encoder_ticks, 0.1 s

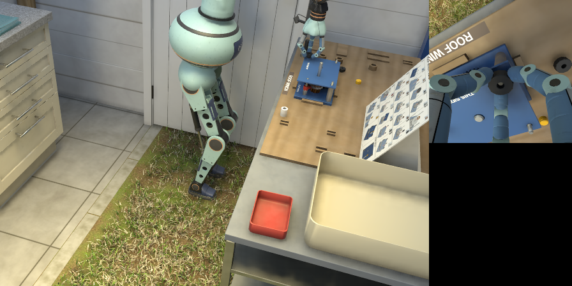R joints 19 25 115 3 35 -55, 409 -144 950, -1 0 -100, 84 55 0, 22, tips 0 -18 146, 17 8 146, -17 10 146. Torso joints 310. Base. Camera 460 -1946 1755, -18 79 -59, 96 27 8
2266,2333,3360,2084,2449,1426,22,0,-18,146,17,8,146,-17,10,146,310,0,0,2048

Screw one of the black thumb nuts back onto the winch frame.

2265,2335,3357,2080,2452,1747,7,0,-7,142,2,4,139,-4,1,139,310,0,0,2048
